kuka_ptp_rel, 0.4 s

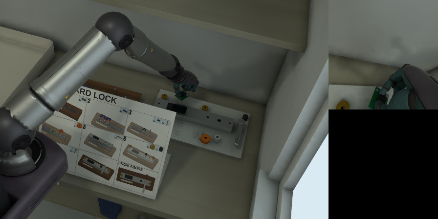R joints 22 62 5 74 -28 8 25, 696 -201 858, 0 0 -100, 94 -34 0, 3, tips 15 35 123, 16 61 124, 7 45 63, -10 42 56, -22 41 51. Torso joints 739. Base. Camera -358 -563 1938, 63 26 -73, 46 -88 9

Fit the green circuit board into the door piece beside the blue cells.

PTP_REL {A1 18.72, A2 0.59, A3 27.37, A4 8.70, A5 -9.20, A6 4.97, A7 -25.91}
GRIP(0.0)
SET_ring({ring_x -0.9, ring_y 0.7, ring_z -0.6})
